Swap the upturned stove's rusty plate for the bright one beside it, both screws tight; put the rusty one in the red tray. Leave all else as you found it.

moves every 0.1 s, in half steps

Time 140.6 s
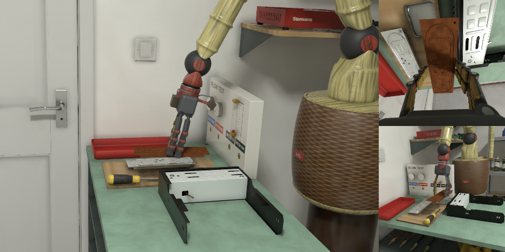C516 R492624616477597496515499401075e566468626

R438498605502514501500
R438500605502510501500
R443502606
R443504608500500500500
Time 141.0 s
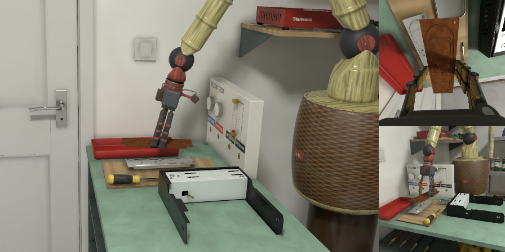C516 R479625638477597498509500400075e560472638

R448506609500496500500
R450506608502492501500
R451506606502490501500
R451506606502490501500
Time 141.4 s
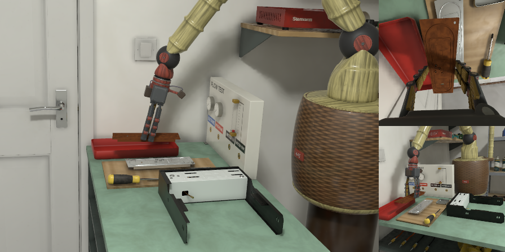C516 R468627661477597496515499401075e554480651

R449506607500490502500
R452508604500490502500
R455504597500490502500
R460504585503490503500
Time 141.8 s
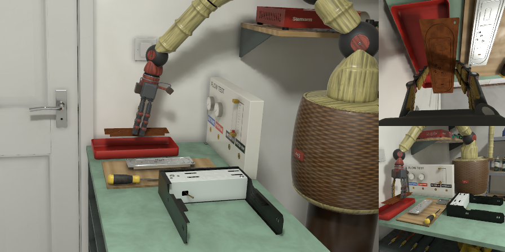C516 R457629683478597494523499403075e549490664

R471514562503492503500
R484526537500496502500
R495532515500498502500
R501528504
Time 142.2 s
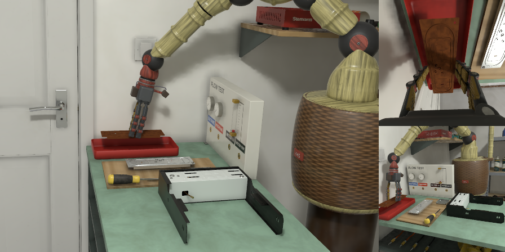C516 R453636690477597493526499404075e546499669

R504516499
hold
R502496500
hold
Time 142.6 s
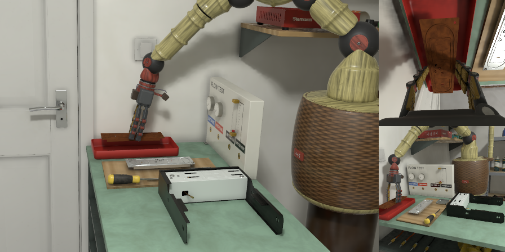C516 R453637691477597493526500403075e546501670

hold
R503510497
R505528495
R506542492
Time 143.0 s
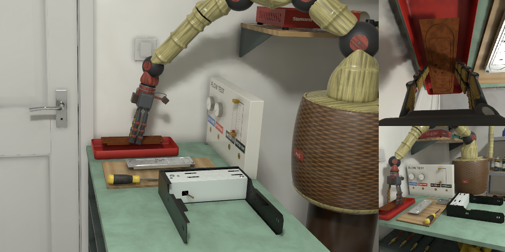C516 R454642690477597493526499403075e545503670

R504540493
R505530495
R505522497500500500515
R504508499
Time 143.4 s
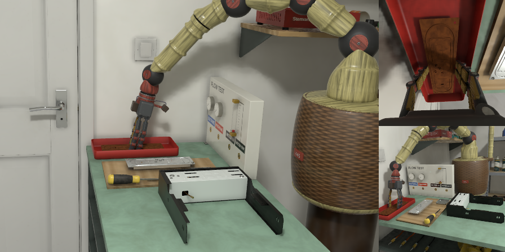C516 R454649689477597493526499403075e543509670

hold
hold
R503496497
hold
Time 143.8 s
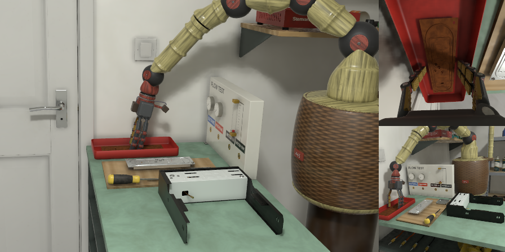C516 R454649690477597493526500403090e543509670

hold
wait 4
R503494495
hold
hold
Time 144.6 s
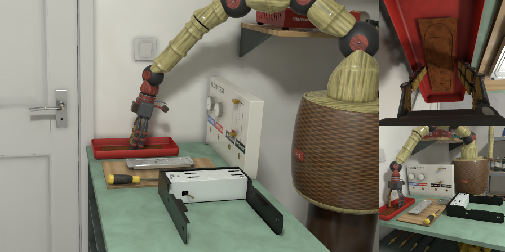C516 R454649689477597493526499403090e543509670

R504496499
hold
R504490499
R504474499
R505450497
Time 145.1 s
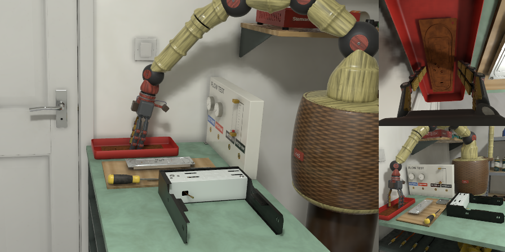C516 R454647689477597493526499403090e544508670

R511426493
R522420478501500498503
R542440445502500489500
R562468414502500483505
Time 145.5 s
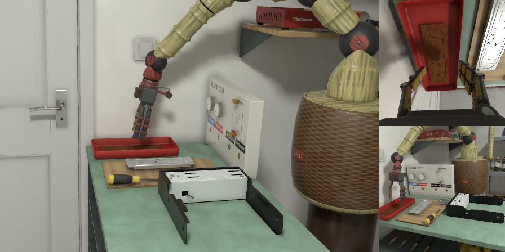C516 R458634684479598494526500403090e548494666

R568488398504500481500
R570494395504500481507
R570496397504498483500
R566496406505498485500
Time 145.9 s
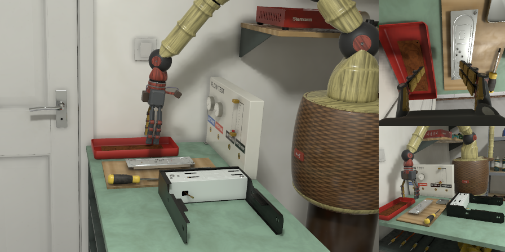C516 R472632663491600497526500404098e550486653

R555498421505498485500
R544502440503498487500
R526512463
R516522480499500496500
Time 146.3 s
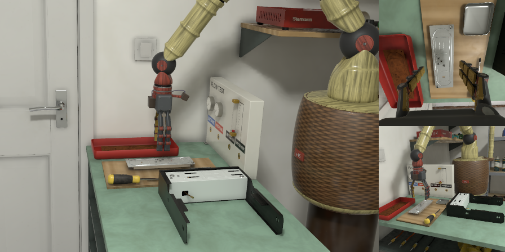C516 R481633650499600500527500404098e550484645

R506526492500500498500
R504522499
hold
R504500499
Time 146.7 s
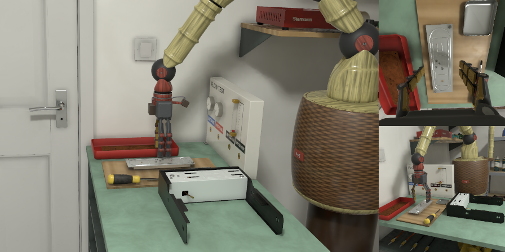C516 R482638649500600500527500404098e549487645

hold
hold
hold
hold
hold
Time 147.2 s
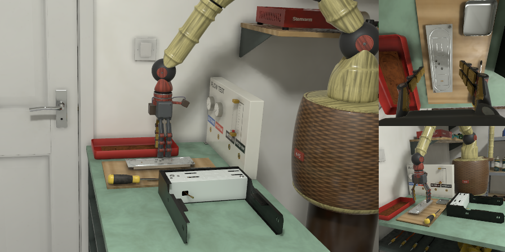C516 R482638649500600500527500404098e549487645

R502512500500500500497
R502528501500498500493
R502536501
R498532500500498502490
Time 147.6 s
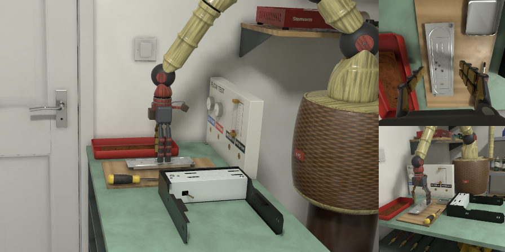C516 R482644649500600500528500404097e547491645

R502526500
R504518499
R504506499
R502500500500500500500
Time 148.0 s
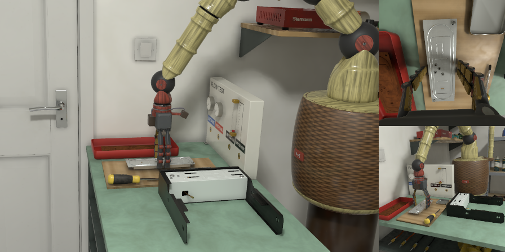C516 R482649650500600500529500404088e545495645

R502496500
R502496500500500500478
hold
hold
hold
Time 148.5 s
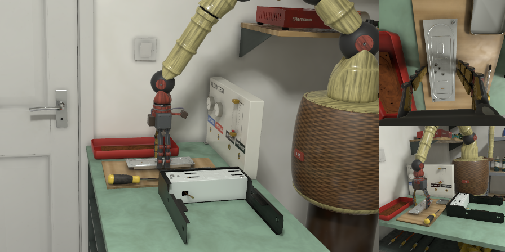C516 R482649650500600500529500404088e545495645

hold
hold
hold
hold
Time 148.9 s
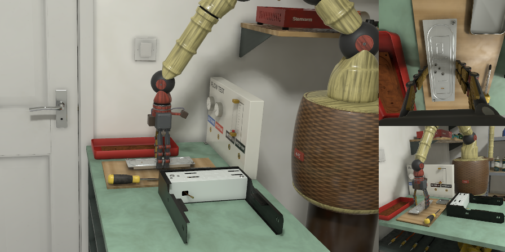C516 R482649650500600500529500404076e545495645

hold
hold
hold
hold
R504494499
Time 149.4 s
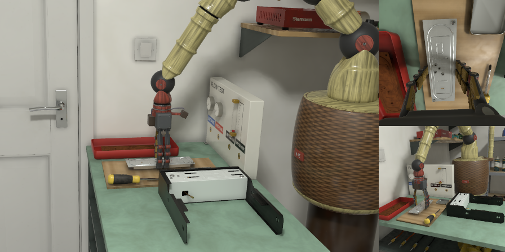C516 R482648650500600500529500404075e545495645

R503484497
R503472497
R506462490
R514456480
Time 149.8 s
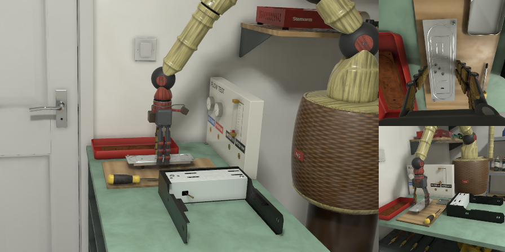C516 R482645649500600500529500404075e547491645

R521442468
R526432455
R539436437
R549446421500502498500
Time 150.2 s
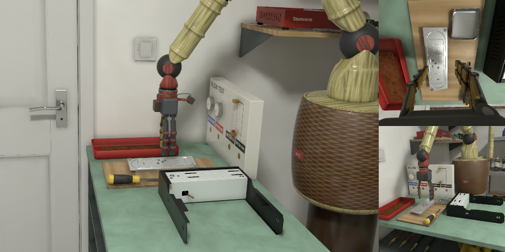C516 R488632640499600500529500404074e553480639

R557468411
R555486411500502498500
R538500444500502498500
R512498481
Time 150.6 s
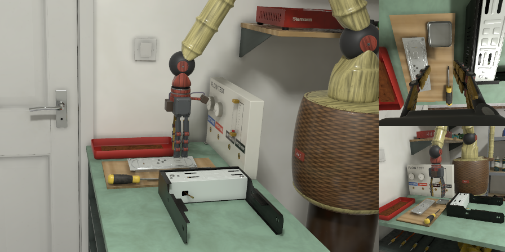C516 R498628623499600501527501404066e559473630

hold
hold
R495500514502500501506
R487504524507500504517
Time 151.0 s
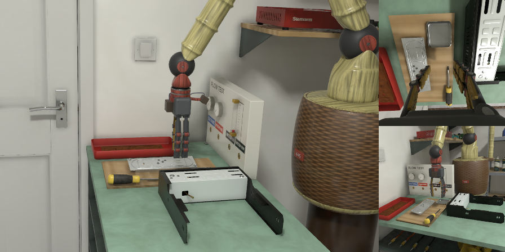C516 R497629624500600501527501404066e559474630

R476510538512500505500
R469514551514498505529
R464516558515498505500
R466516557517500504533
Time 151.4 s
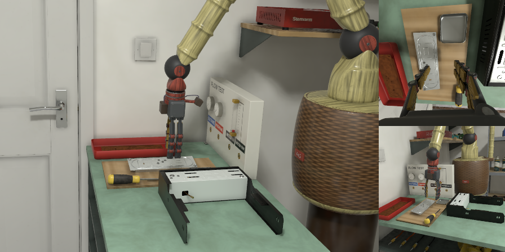C516 R492631632497600508527509404070e555478632

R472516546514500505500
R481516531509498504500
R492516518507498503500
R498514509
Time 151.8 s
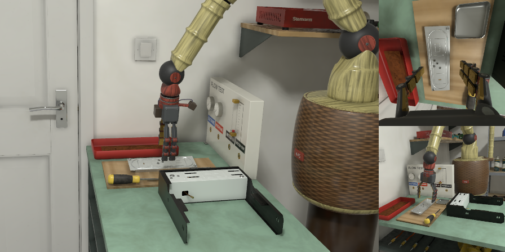C516 R486636641495598516528517406101e552483633

R503508503
hold
R502498500
hold
hold
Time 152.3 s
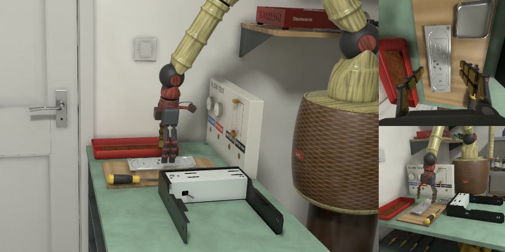C516 R486638642494598518528519406100e552485633

hold
hold
hold
R502496501
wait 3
R496510509500500500497
R494524518501502498491
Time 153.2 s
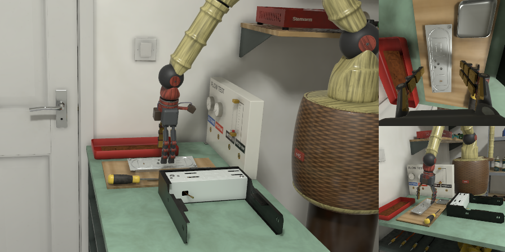C516 R485640643495598518528519406100e551485633

R496534517
R496532511500500500487
R499526506
R503518503
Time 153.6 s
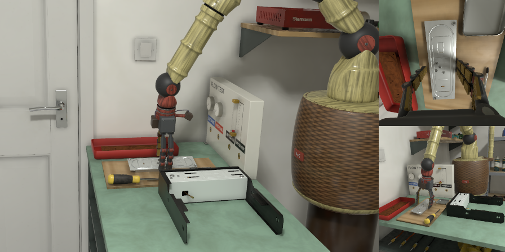C516 R484646645496598518528518406087e548492635

R504508501
hold
hold
R502496500500500500479
hold
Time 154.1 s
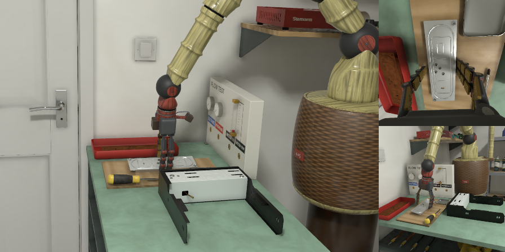C516 R484647645496598518528519406087e548493635

hold
hold
hold
hold
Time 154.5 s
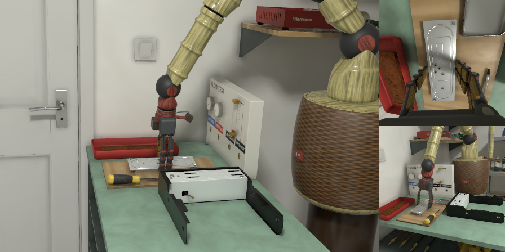C516 R484648645496598518528518406076e548493635

hold
hold
hold
hold
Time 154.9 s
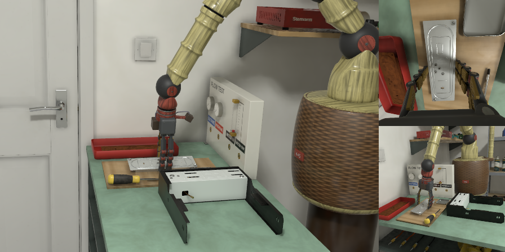C516 R484647645496598518528518406075e548493635

R502484500
R501470498
R506460490496500501500
R514456482491500498500
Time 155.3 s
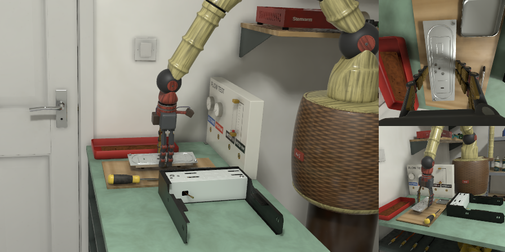C516 R485642644495599516528517405075e549489635

R521442468485500495500
R530432454478500495500
R542434433478500495500
R556450413482502494500
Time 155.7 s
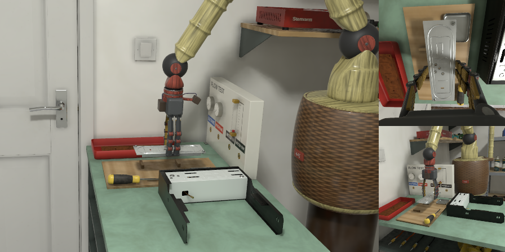C516 R492630633498600503528504404075e555477635

R563472401488502495500
R566490396495502497500
R568498396
R568498396
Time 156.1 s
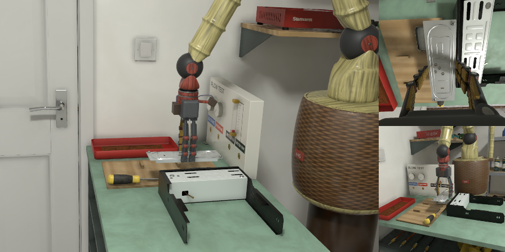C516 R505628611499600501527501404075e562471624

R568500398
R565500400
R561498410498498499500
R552498422
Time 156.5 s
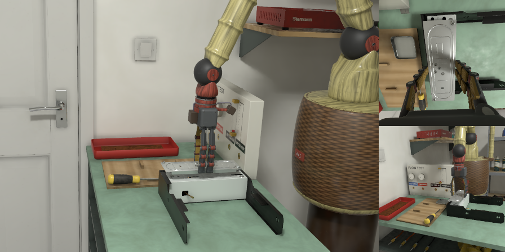C516 R518628591499600501527501404075e568469612

R540500441
R527500457
R516498465
R512498471
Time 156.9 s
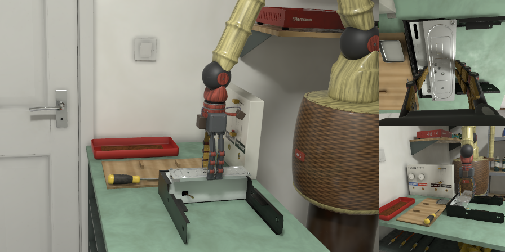C516 R523629582500600500527500404075e571469605

R510498473
R509500477
R507498486
hold
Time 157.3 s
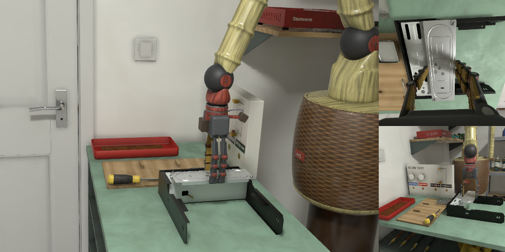C516 R525630577500600500527500404075e572469602

hold
hold
hold
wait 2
R501496504
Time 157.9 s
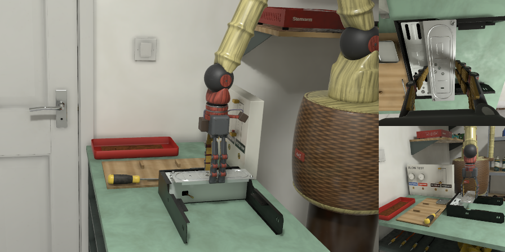C516 R525629577500600500527500404075e572469602

hold
hold
hold
hold
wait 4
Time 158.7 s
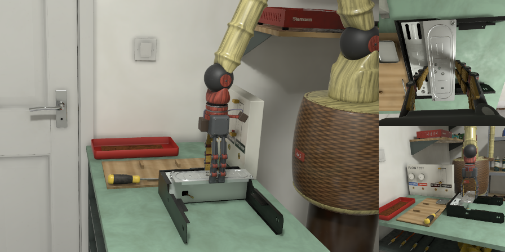C516 R525629577500600500527500404075e572469602

R505500486500498500500
R511502469
R515502451
R517502443
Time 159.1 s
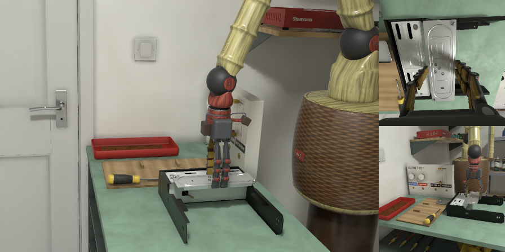C516 R527631570500600500528500404075e573471598

R519504440
R519506442
R517506449
R513506460
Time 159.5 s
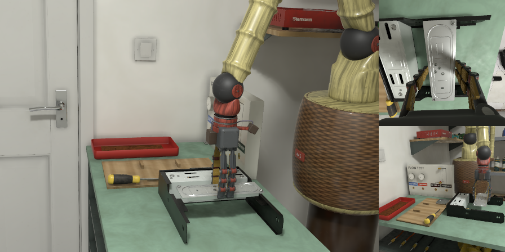C516 R530633557500600500528500404075e575473591

R507510476
R504512491
R502514500
R503512503
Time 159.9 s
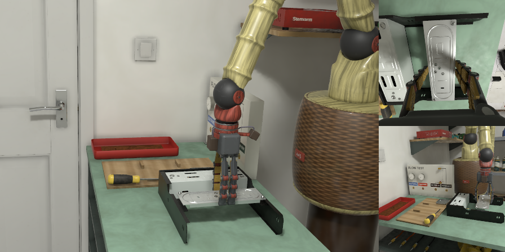C516 R531636555500600500528500404075e574476588

R503508503
R500500502
hold
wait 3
R502500501
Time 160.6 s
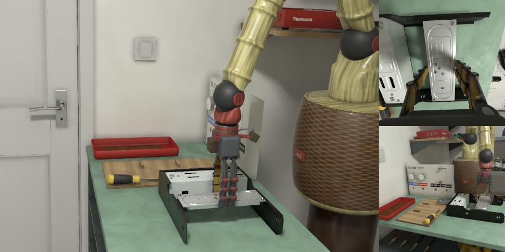C516 R531637555500600500528500404075e573477588

R502504501
R500508502
R501508504
R503508503500502500519
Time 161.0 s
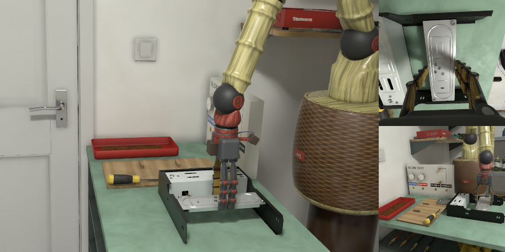C516 R531639555500600500528500404075e573479587

R503504503
R503502503500500500500
hold
hold
